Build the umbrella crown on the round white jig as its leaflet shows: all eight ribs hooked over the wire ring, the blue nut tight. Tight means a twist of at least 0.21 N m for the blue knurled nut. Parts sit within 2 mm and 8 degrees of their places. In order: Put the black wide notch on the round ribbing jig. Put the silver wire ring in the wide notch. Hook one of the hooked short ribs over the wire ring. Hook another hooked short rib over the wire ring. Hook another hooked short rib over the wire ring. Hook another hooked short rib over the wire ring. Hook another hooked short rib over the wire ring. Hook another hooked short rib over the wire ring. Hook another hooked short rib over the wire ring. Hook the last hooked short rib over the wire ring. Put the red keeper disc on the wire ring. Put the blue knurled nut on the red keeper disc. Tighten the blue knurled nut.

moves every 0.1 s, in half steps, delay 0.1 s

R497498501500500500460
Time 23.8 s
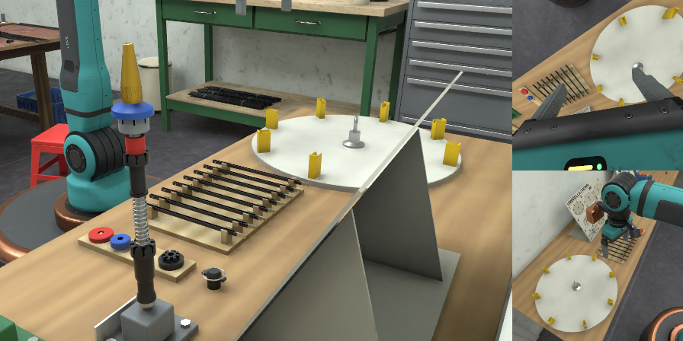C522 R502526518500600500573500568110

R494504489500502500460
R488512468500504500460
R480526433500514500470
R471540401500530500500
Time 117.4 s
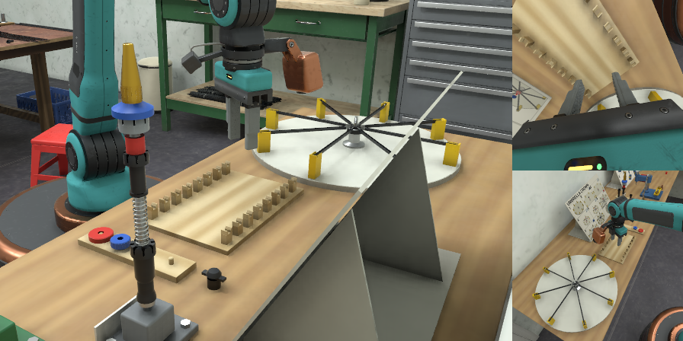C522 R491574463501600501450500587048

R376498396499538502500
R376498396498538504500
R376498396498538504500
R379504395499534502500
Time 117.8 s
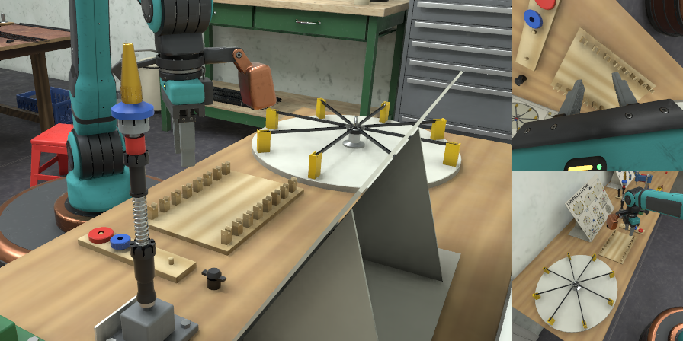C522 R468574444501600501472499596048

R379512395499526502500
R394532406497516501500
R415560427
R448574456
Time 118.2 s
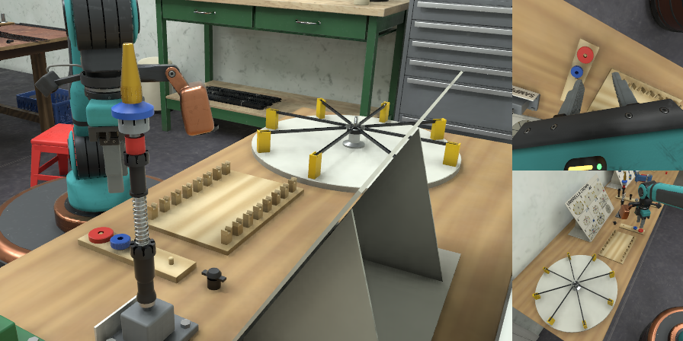C522 R448577426501600501488499599048

R474570479
R494546495
R499522502
hold
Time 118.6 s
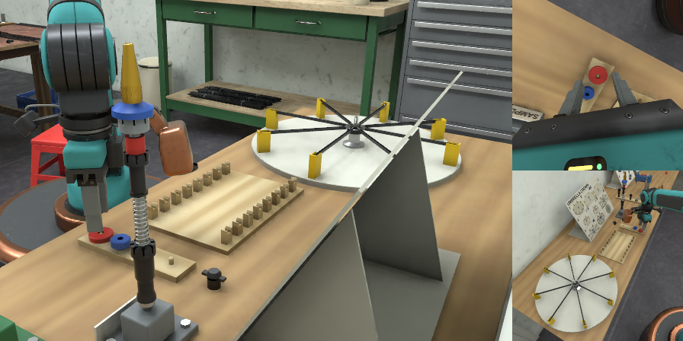C522 R443589421500600500488500599048

hold
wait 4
R503498504
hold
hold
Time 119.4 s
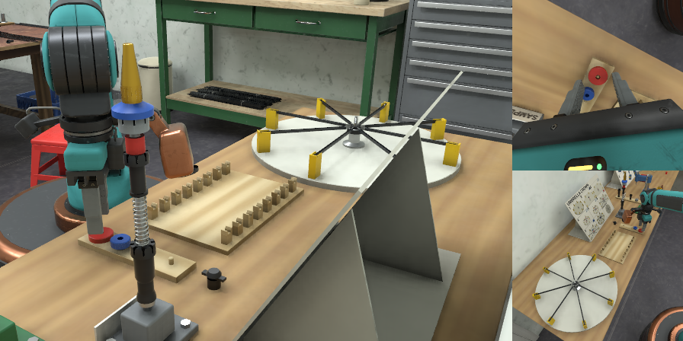C522 R443589421500600500488500599048

hold
R501510503
R500524504
R500530504
R499522502500500500495
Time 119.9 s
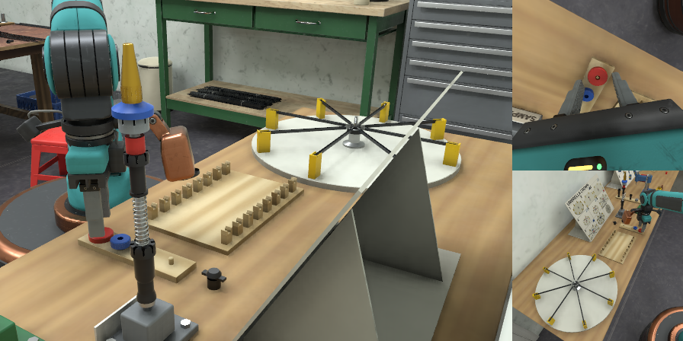C522 R443591422500600500488500599048

R499510502
hold
R501498503500500500495
hold
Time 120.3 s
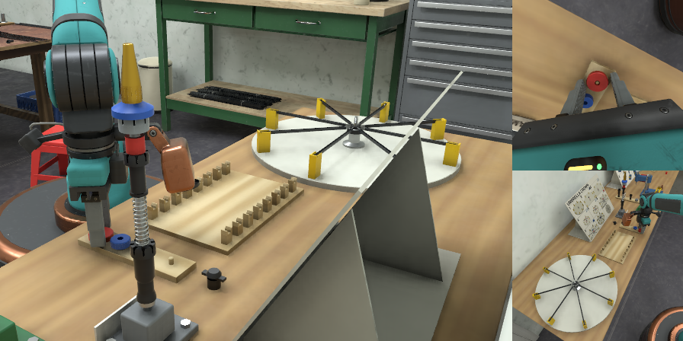C522 R443595422500600500488500599043

R501498503500500500495
R499498502
R499496502500500500495
hold
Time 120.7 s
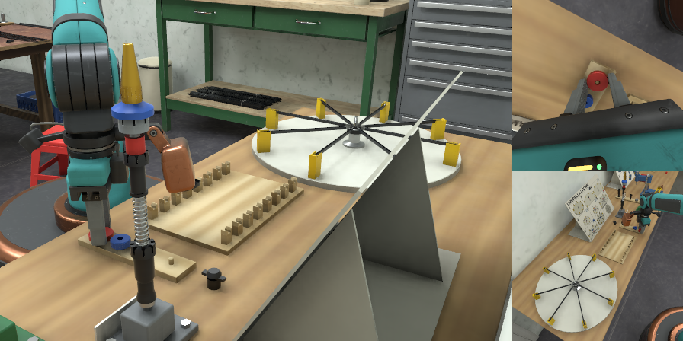C522 R443595422500600500488500599036

R499496502500500500495
R501494503
R501476503
R503452504
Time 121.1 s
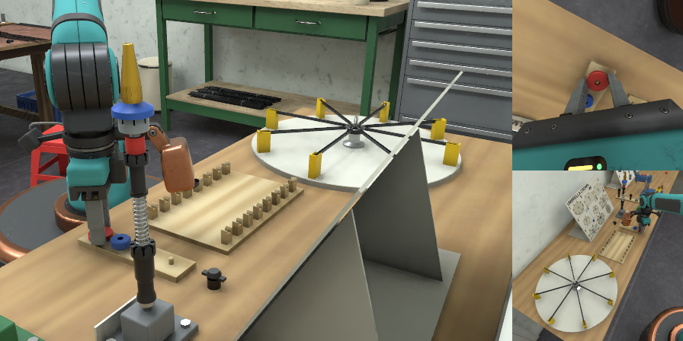C522 R443594422500600501488499599035

R508416511
R522394524
R548394549
R574414572
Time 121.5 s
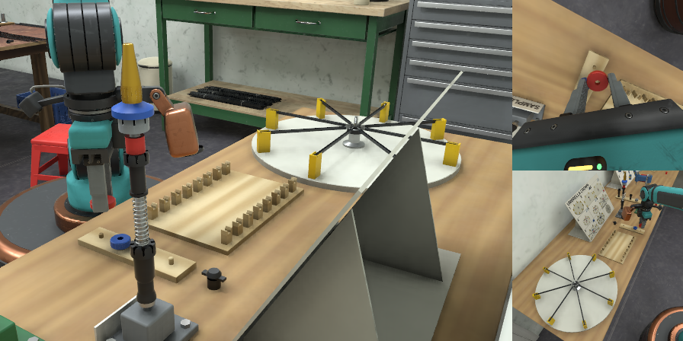C522 R445580424500600500488500599035

R595446591
R606470600500500500500
R608488604
R610496604
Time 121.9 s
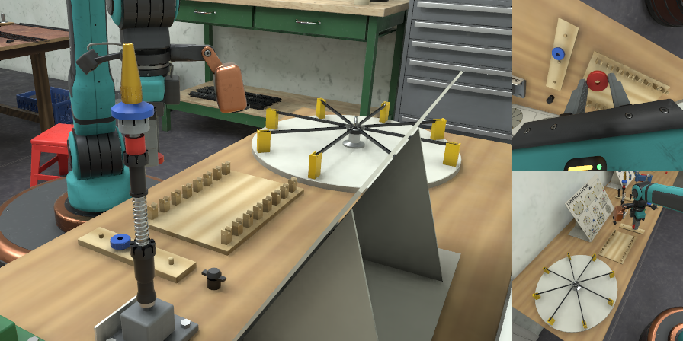C522 R462570440500600500488500599035

R610498604
R609500606
R609498606
R608498604
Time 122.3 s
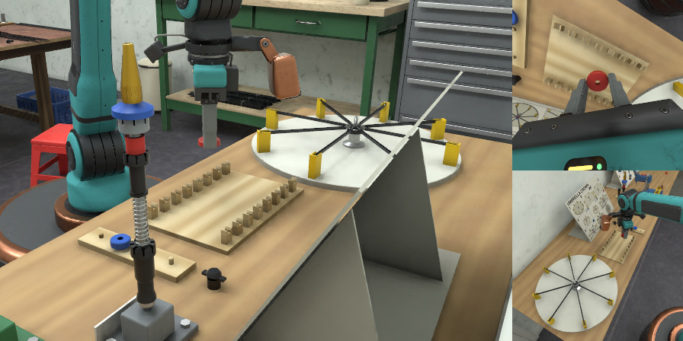C522 R482570459499600500488500599035

R610500604
R610500604
R610500604
R608498604
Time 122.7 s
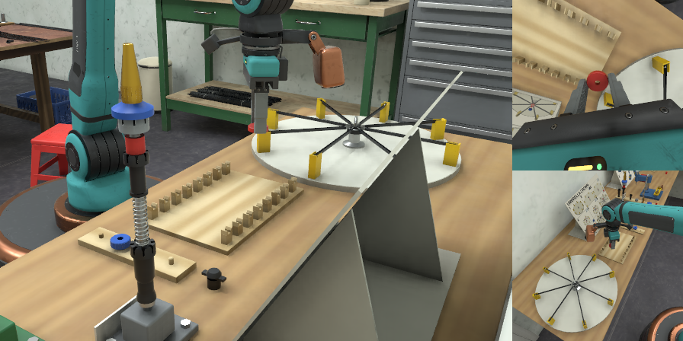C522 R503570477499600500488500599035

R608498604
R608500604
R608500604
R608500604
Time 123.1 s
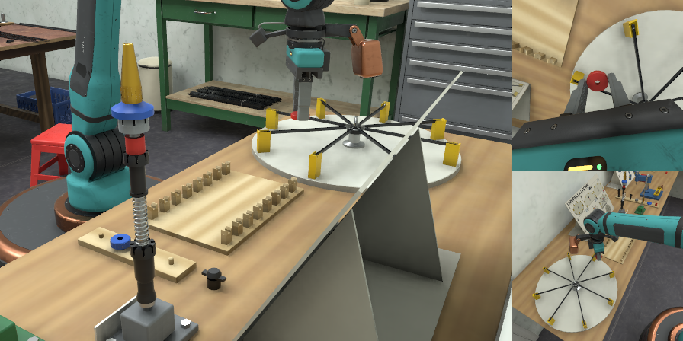C522 R522570496499600500488500599035

R608500604
R607504603
R597514594
R584522579
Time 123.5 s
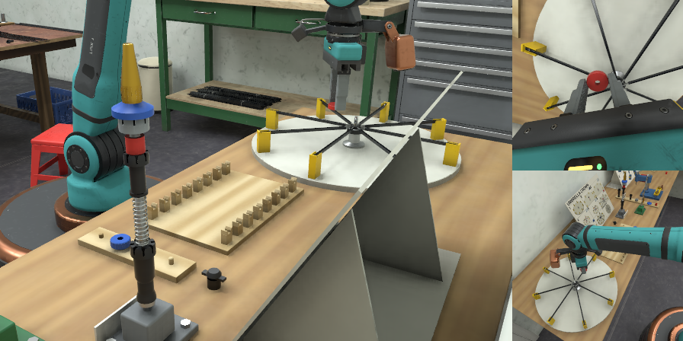C522 R542571515500600500488500599035

R558528556
R534530531
R512522512
R503510504
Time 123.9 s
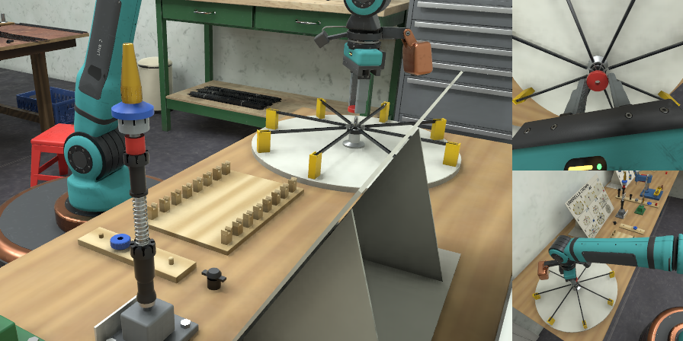C522 R552576524500600500488500599035

hold
hold
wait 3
R496498498
R495498497
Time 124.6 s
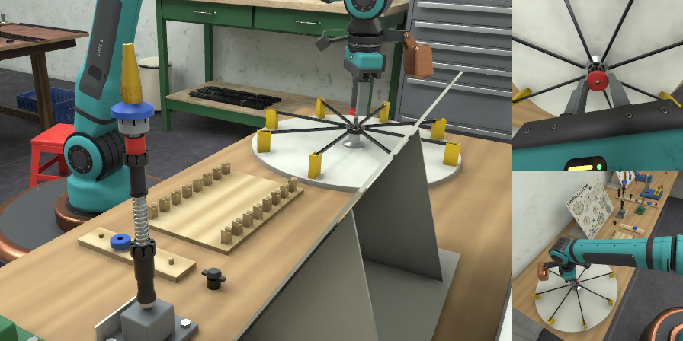C522 R553577524500600500488500599035

hold
hold
hold
R498502499
R498508499
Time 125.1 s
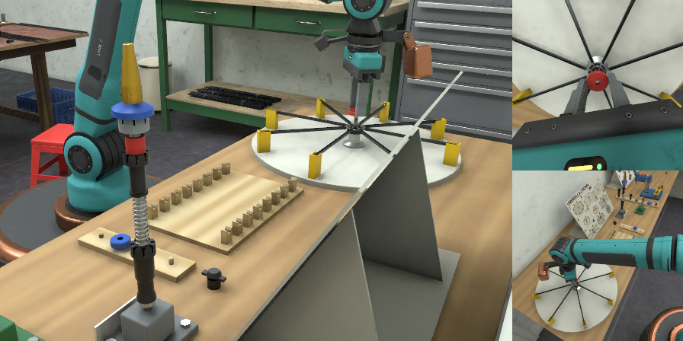C522 R552577524500600500488500599035

R498514499
R497516501
R497522501
R497524501
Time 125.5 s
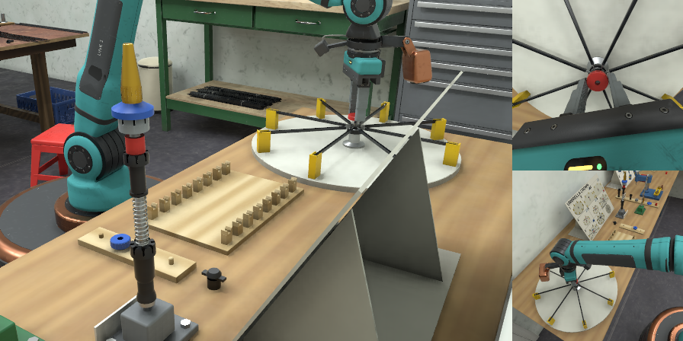C522 R552580524500600500488500599035

R497518501
hold
hold
R498498499500500500513
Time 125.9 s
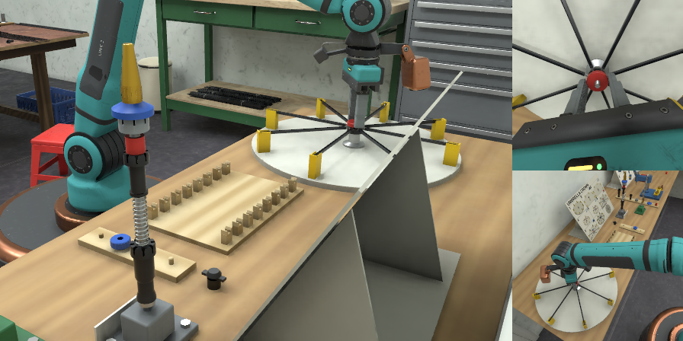C522 R552583524500600500488500599035

hold
hold
hold
R496492500
R493476497
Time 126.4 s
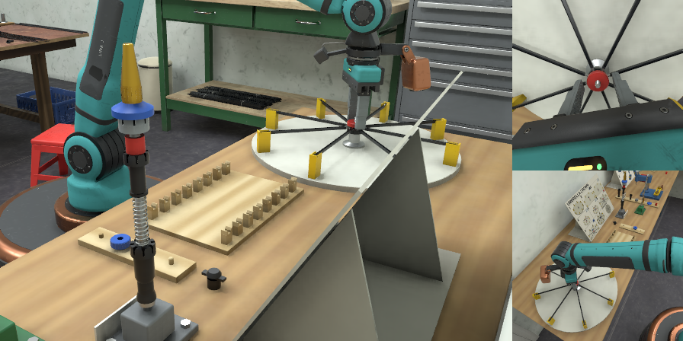C522 R552583524500600500488500599048

R486456487
R460448457
R431454426500498500495
R405470401500496500500
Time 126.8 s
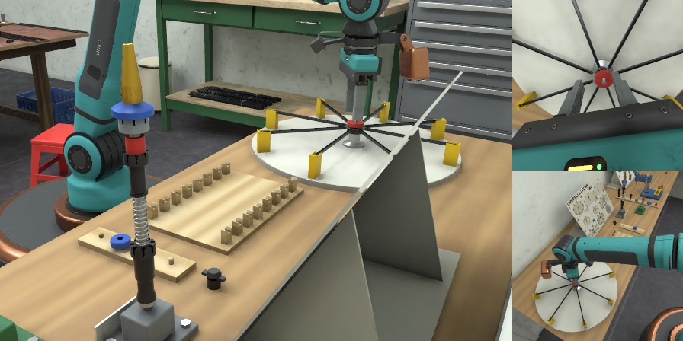C522 R548576519500600500488500599048

R394484391500494500500
R391494387500492500500
R392498386498490499500
R392498386497490501500
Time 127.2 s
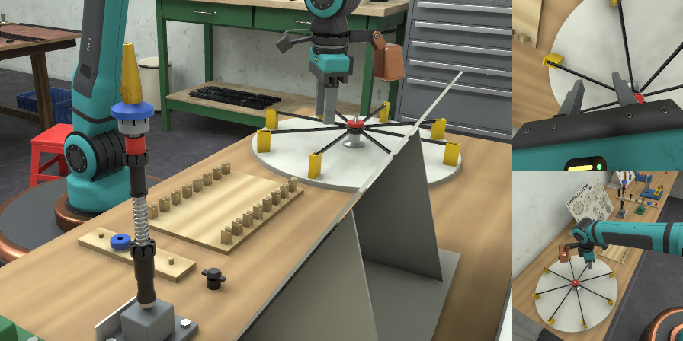C522 R530574500501600501484499599043

R392498386497490501500
R392498386499490502500
R392498386499490502500
R392498386499490502500
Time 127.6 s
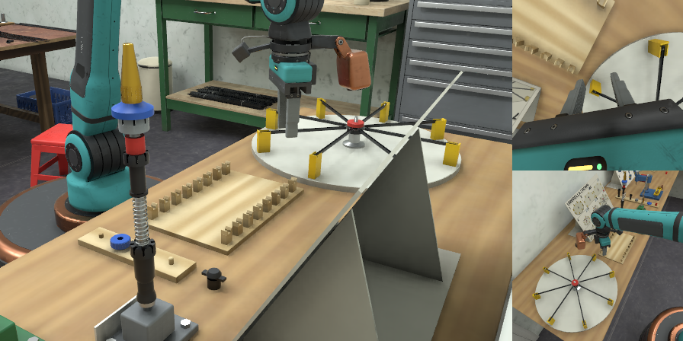C522 R511574479501600501477499597043

R392498386497490501500
R392500386497490501500
R392500386499490502500
R392500386499490502500
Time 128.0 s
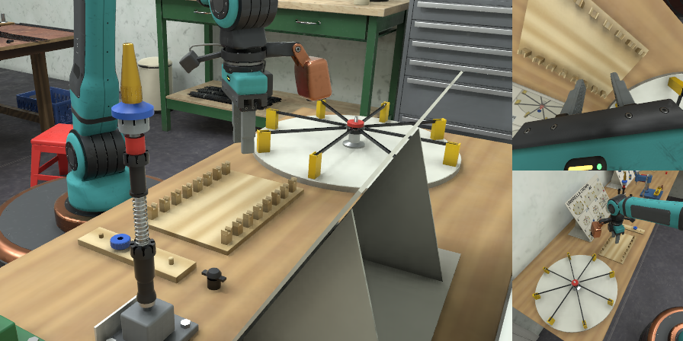C522 R491574458501600500471500596043

R392498386499490502500
R392498386497492501500
R392500386499492502500
R394506386499494502500
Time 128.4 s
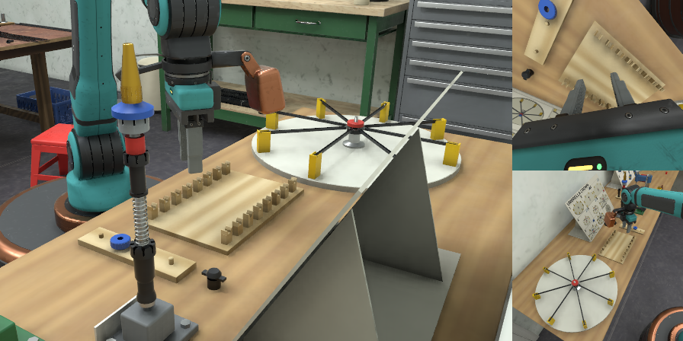C522 R472574437501600501466500594043

R399516391499494502500
R414540409
R435562432
R464566463
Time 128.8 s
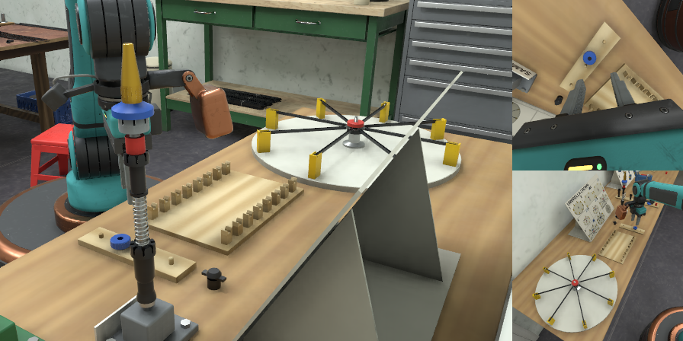C522 R454578418501600501463499593043

R485556484
R498530499
hold
hold
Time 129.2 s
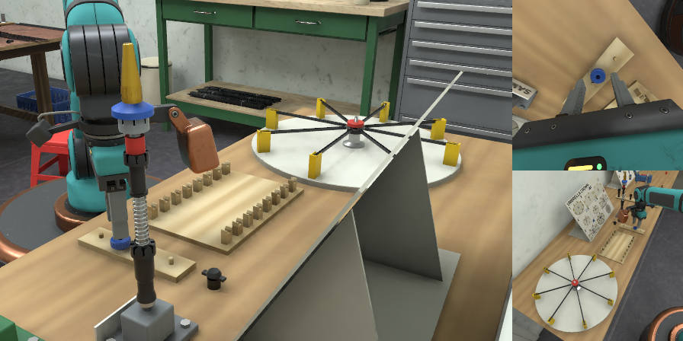C522 R451588415500600501463499593043

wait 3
R503498504
hold
hold
R501496503
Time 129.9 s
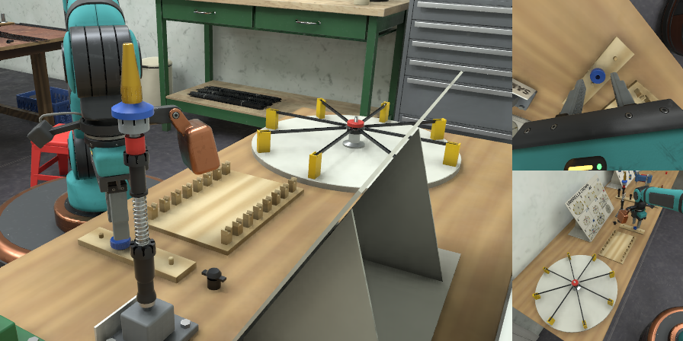C522 R452588415500600501463500593043

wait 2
R501514503
R501530503
R501536503
R501526503500500500493
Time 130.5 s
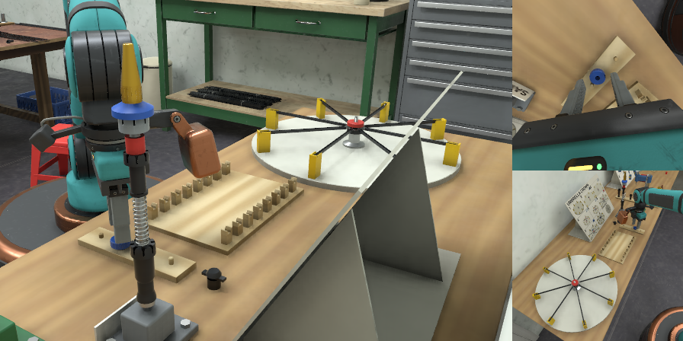C522 R452591415500600501463500593043

hold
hold
R499498502498500499493
hold
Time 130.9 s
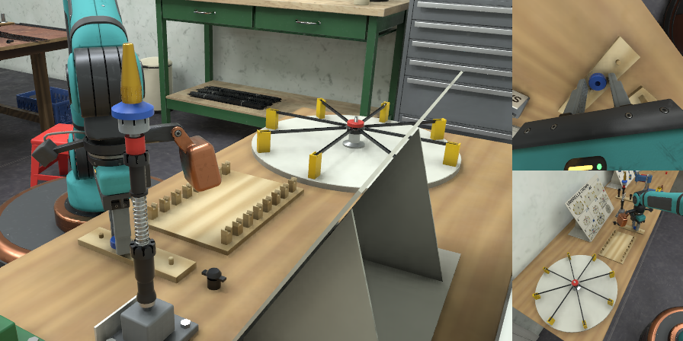C522 R452594415500600501463499593036

R499498502500500500493
hold
hold
R501492503
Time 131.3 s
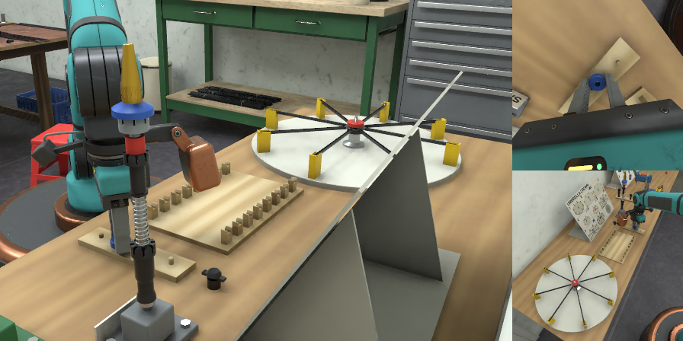C522 R452594415500600501463500593028

R500474504499500502493
R502446505499500502504
R512410517
R529386531498496499500
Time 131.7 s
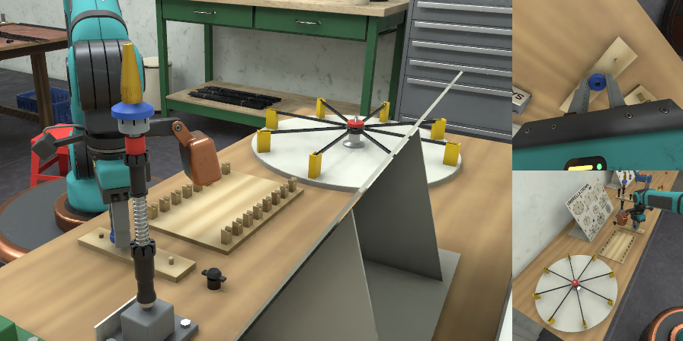C522 R452591415500600500463499593027

R557394562500484500500
R580420588500468500500
R598456607500450500500
R604478617501436498500
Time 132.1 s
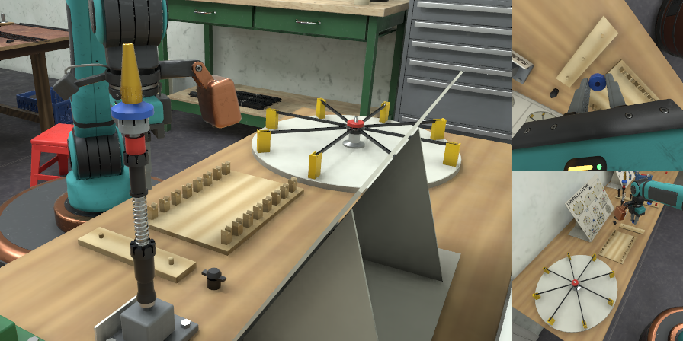C522 R461573425500600500454500589027

R606492618501428498500
R608498619503424499500
R608498619503424499500
R608498619503424499500
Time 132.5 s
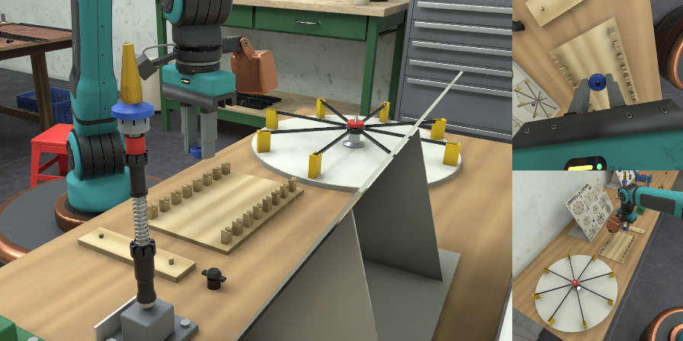C522 R480570445500600499421500562027

R607498621501424498500
R609500621501424498500
R610500620500424500500
R608500619502424501500
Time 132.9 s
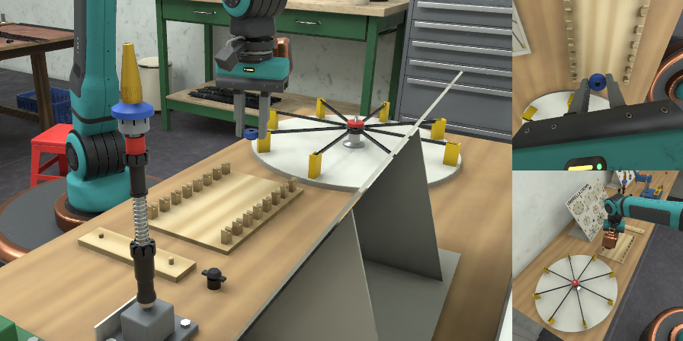C522 R500570467500600500402500518027

R608498619503424499500
R606498618503424499500
R608500619501424498500
R608500619501424498500
